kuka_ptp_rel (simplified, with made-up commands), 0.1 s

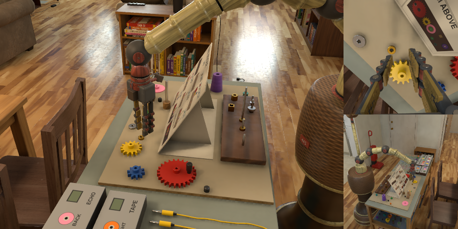R joints 7 52 16 55 0 56 -42, 797 -94 82, -1 0 -100, -57 82 0, 35. Torso joints 248. Base. Camera 887 885 751, -16 -83 -53, -98 19 0

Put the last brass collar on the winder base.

PTP_REL {A1 0.33, A2 0.03, A3 0.18, A4 0.00, A5 0.24, A6 -0.59, A7 -0.99}
